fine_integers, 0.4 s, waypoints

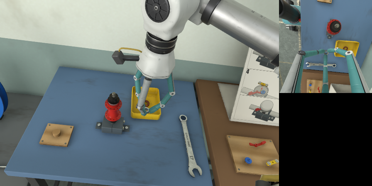R 439 -244 130, 1 0 -100, 91 -42 0, 12, tips 0 -10 199, 12 7 199, -12 7 199. Camera 86 -187 554, 70 -6 -71, 2 -99 11
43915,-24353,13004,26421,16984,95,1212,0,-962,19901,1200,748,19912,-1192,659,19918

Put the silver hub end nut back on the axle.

45167,-18851,18401,16174,26929,20,0,0,88,19505,-109,-52,19399,124,-194,19417
